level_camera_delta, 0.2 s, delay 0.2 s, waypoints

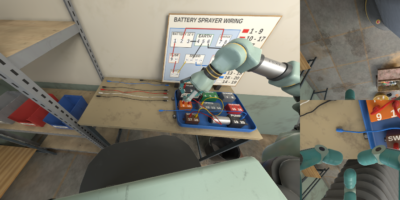R 172 371 334, -39 92 9, 53 30 -79, 22, tips 0 -19 132, 17 10 132, -16 9 132. L -411 205 50, 0 100 0, 99 0 17, 142, tips 0 82 147, 71 -41 147, -71 -41 147. Base. Head -10 50. Camera 530, 0 77 64, 100 0 0

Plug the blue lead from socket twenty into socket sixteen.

R443538511524455506501t500500500i500500500m500501500 L500500500 B500500500
